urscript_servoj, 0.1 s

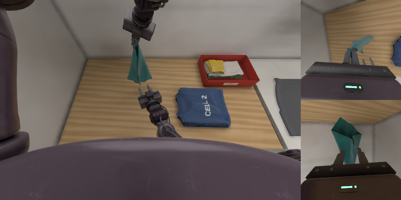R joints -11 12 -46 108 26 -19 -1, 485 34 262, 89 34 -29, -36 93 -1, 40. L joints 124 -2 -125 71 -80 22 143, 596 70 465, 27 31 -91, -16 -92 -36, 3. Torso joints 944. Base. Head 0 62. Camera 120 -1 816, 47 0 -88, 0 -100 0
servoj([-0.1839, 0.2013, -0.7996, 1.8792, 0.4590, -0.3270, -0.0187]) # right
rq_move(163) # right
servoj([2.1584, -0.0427, -2.1815, 1.2448, -1.3876, 0.3780, 2.4930]) # left
rq_move(249) # left
set_torso([0.944])
set_base([0.000, 0.000, 0.0000])
set_head([0.0008, 1.0821])

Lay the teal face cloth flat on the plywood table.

servoj([-0.1547, 0.1654, -0.8103, 1.7774, 0.4660, -0.2007, 0.0030]) # right
servoj([2.1585, -0.0426, -2.1810, 1.2448, -1.3880, 0.3778, 2.4949]) # left
rq_move(255) # left
set_base([0.000, 0.000, 0.0003])
